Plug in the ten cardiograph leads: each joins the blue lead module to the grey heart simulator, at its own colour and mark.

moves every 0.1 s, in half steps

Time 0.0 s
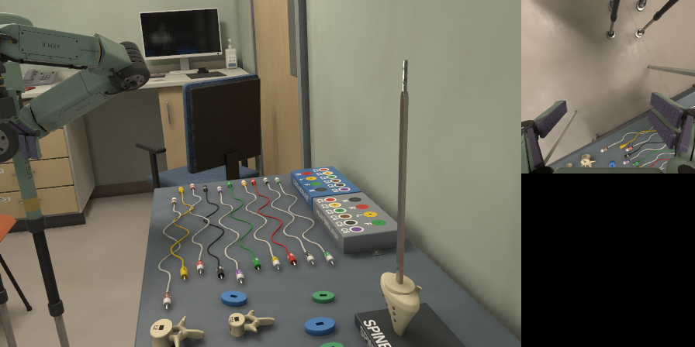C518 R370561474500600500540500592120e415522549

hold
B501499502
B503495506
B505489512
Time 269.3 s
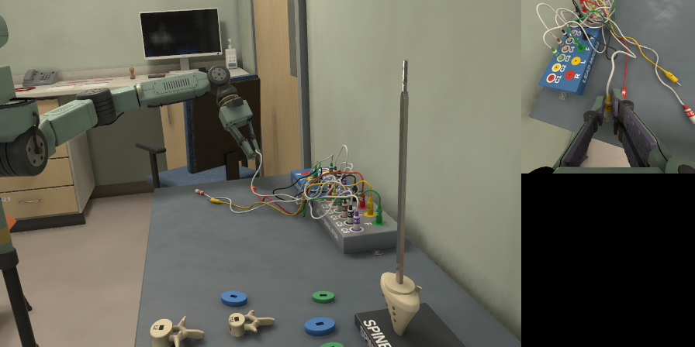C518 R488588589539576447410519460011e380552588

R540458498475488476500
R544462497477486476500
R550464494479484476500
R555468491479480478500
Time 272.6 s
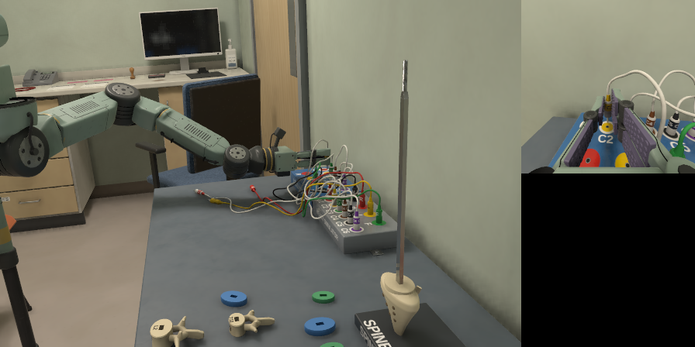C518 R536593574596507526526498404011e399550582

R502510500
R500510500
R500510500
R500512500
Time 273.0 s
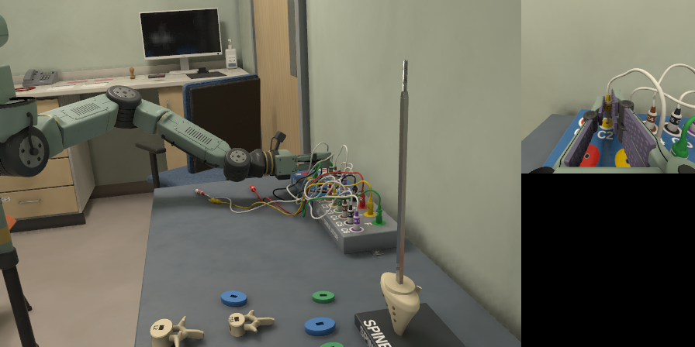C518 R536595574596507526526498404011e399552582

R500512500
R500512500
R500516500
R500518500
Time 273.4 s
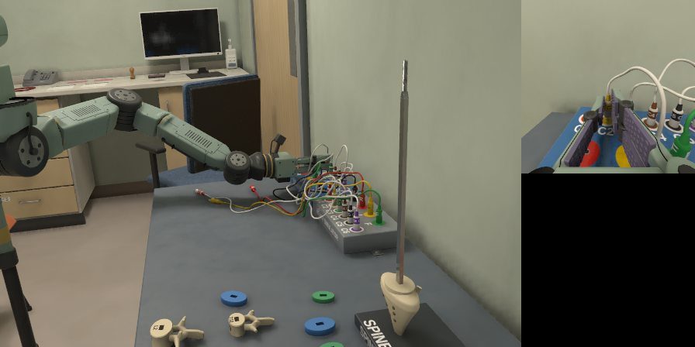C518 R536597574596506526526498404011e399554582

R502518500
R500518500
R500522500
R502526500
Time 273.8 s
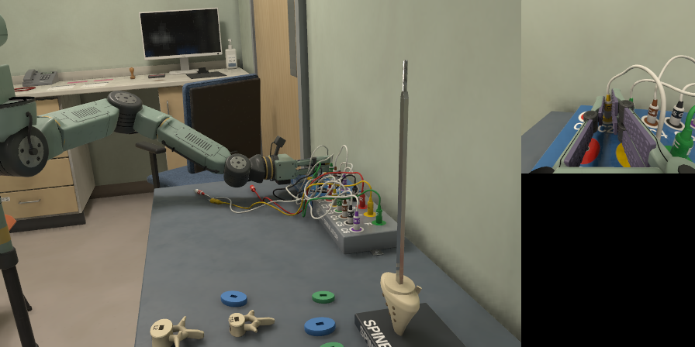C518 R536599574596505526526498404011e399555582

R502530500
R500526500
R500530500499500504500
hold
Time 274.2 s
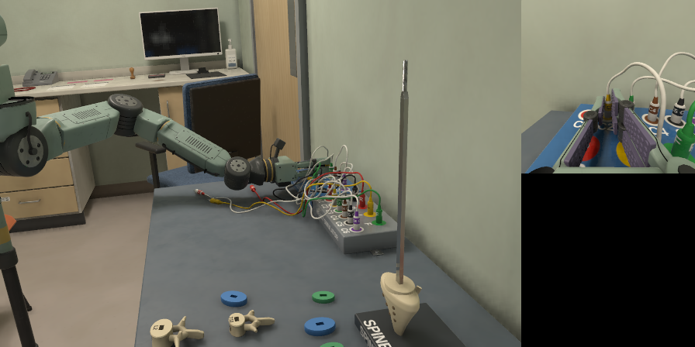C518 R536599574596503527527499404011e399558582

R502504502498500502500
R502504500499500504500
hold
hold
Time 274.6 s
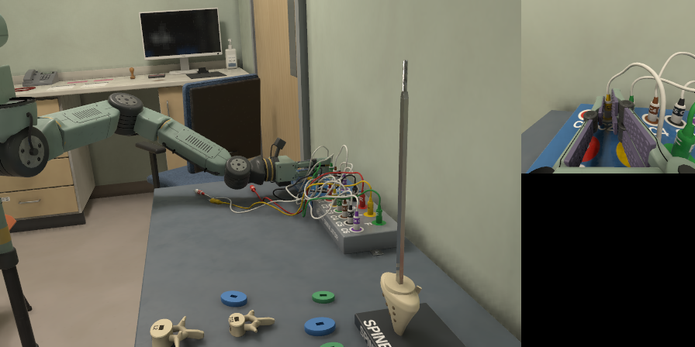C518 R536599575596504527527499404011e399557582

hold
hold
R500502500499500504500
R500498500
R500496500498500502500
